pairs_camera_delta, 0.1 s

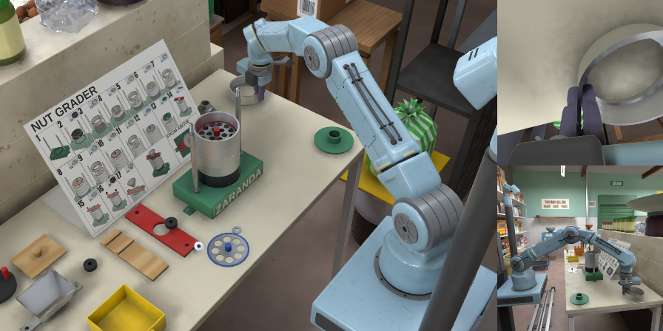R 32 -200 1721, 0 71 70, -67 -52 53, 3. Base. Camera 1091, 0 -71 -70

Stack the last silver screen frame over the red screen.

position x=+0 y=-7 z=-7 rotation rx=+0.1 ry=+0.0 rz=+0.0 grip=-3 | base forward=+0 left=+0 turn_left=+0.0
